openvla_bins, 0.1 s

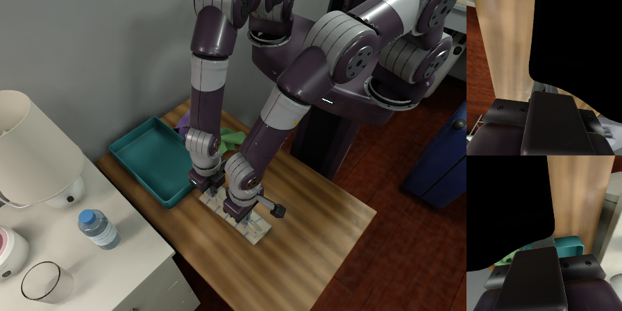R -62 99 790, 2 59 81, -67 60 -43, 2. L 26 163 742, 1 59 80, 68 -60 43, 6. Base. Camera 790, -2 -60 -80

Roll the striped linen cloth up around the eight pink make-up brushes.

133 122 129 128 128 128 15 133 122 129 128 128 128 16 128 128 128
